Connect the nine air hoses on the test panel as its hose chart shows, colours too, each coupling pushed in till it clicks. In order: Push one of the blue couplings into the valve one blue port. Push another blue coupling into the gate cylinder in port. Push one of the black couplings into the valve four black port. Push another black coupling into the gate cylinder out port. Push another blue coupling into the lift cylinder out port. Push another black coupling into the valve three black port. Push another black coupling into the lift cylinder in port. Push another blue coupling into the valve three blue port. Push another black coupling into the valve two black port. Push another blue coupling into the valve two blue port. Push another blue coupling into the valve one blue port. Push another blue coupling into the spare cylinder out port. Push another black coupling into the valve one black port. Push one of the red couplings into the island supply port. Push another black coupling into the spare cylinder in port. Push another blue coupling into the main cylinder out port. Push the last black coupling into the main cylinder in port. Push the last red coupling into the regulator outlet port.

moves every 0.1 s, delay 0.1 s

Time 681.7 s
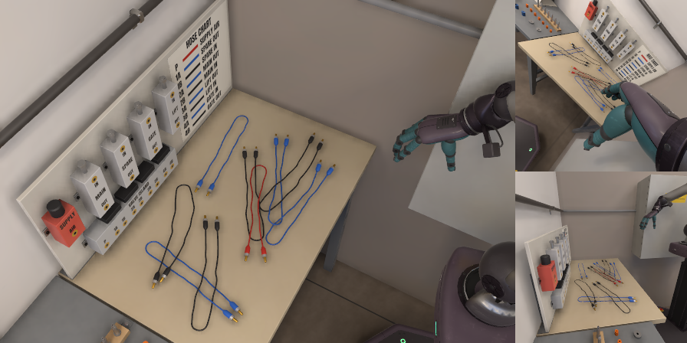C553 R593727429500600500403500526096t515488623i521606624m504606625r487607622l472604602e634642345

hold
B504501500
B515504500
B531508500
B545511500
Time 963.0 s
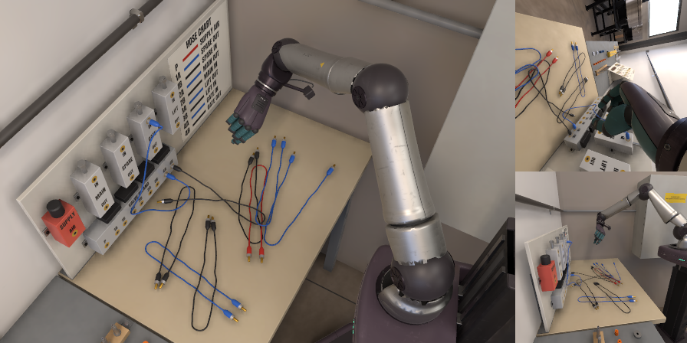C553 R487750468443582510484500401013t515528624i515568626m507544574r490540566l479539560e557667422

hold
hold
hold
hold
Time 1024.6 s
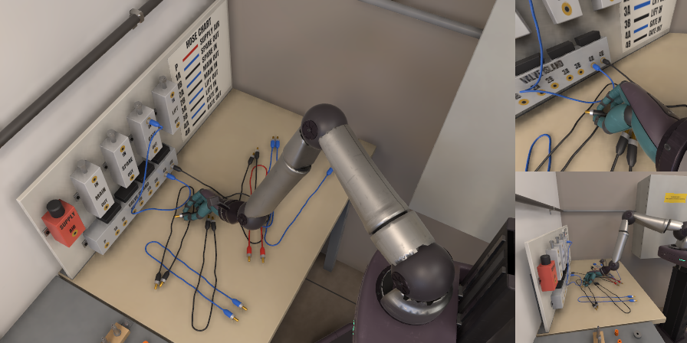C553 R451815449425564485481500598002t516535624i516559625m506545563r490543556l479541551e537707436

hold
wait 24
R501493498499502501500
R501482499499504501500t500511497i501489497
R502467502499510500500t501513495i502487495
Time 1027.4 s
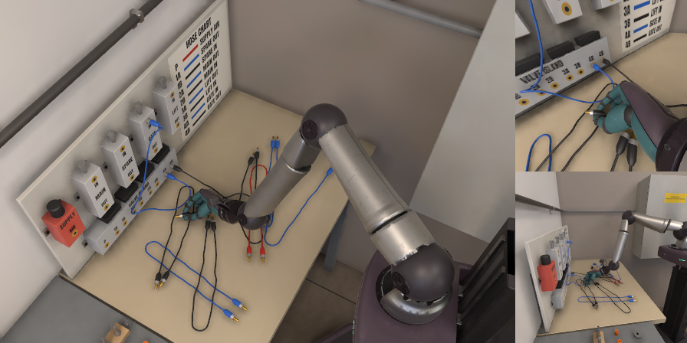C553 R451815448425564485481500598002t515535624i516559625m506545563r490543556l478541551e537707435

R503454506500516498500t501512496i502488496l500501499
R503450508500520497500i502488496
R503452509500522496500t501514495i502486495
R501455511500523495500
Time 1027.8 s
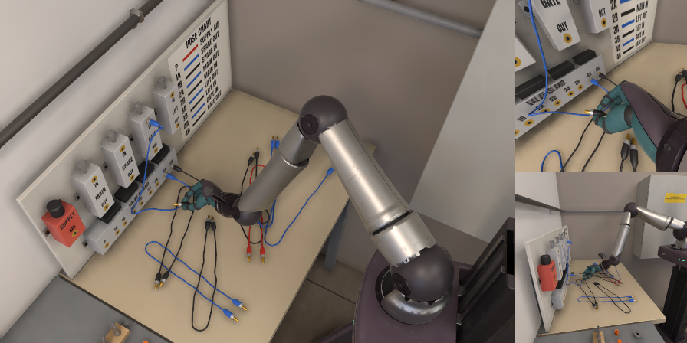C553 R451802451424565497497501600001t515536624i516559625m506545563r490543556l478542551e535695430

R500457512500523495500
R498457512499523495500
R497458513499524495500
R493457514499524496500
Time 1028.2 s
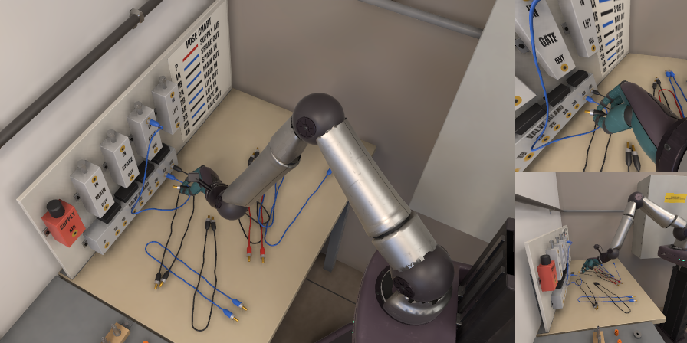C553 R451790455429569514520501598001t515536623i516559625m506545563r490543556l478542551e531683419

R490458515499523495500
R486460516498522496500
R482463517498519496500
R481473516498515497500
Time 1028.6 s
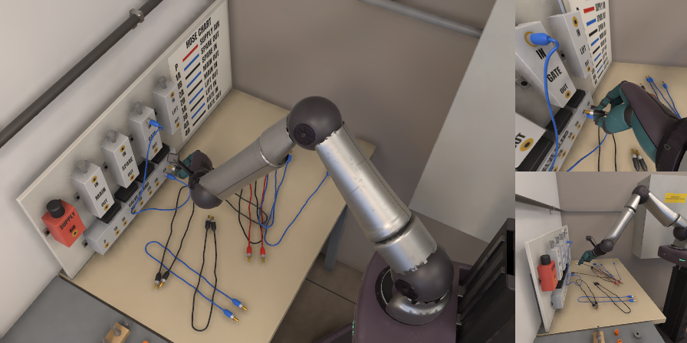C553 R448777461438572530543500590001t515536623i516559625m506545563r490543556l478542551e528676411

R481482513498509498500
R487491509499505499500
hold
hold
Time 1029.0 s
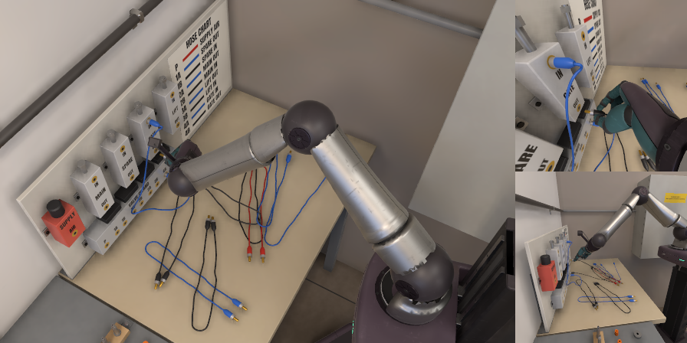C553 R443772465443574535553501585001t515536623i516559625m506545563r490543556l478542551e525678410

hold
hold
hold
hold
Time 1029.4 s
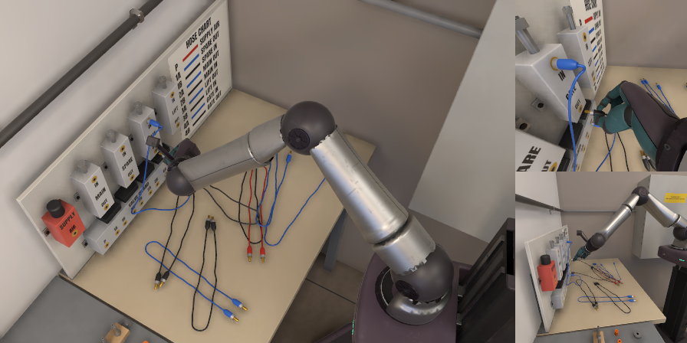C553 R442772465443574535553500585001t515536623i516559625m506545563r490543556l478542551e525678410

hold
R501499499
hold
hold
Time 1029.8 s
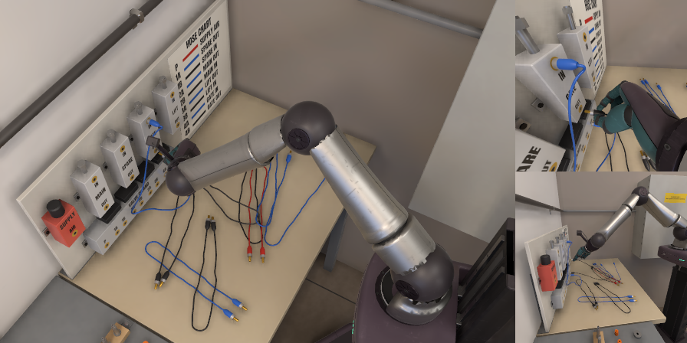C553 R442772465443574535553500585001t515536623i516559625m506545563r490543556l478542551e525678410

hold
hold
hold
hold
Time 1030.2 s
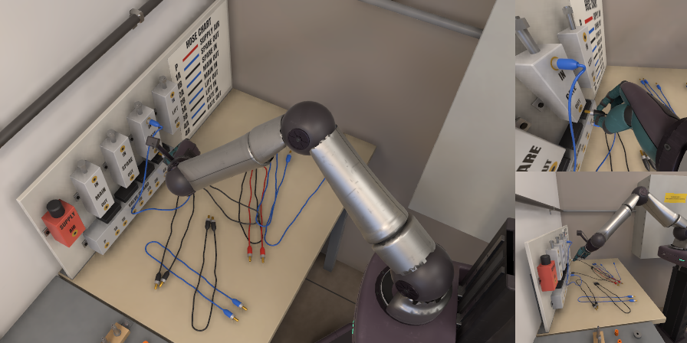C553 R442771465443574535553500585001t515536623i516559625m506545563r490543556l478542551e525678409

hold
hold
hold
hold
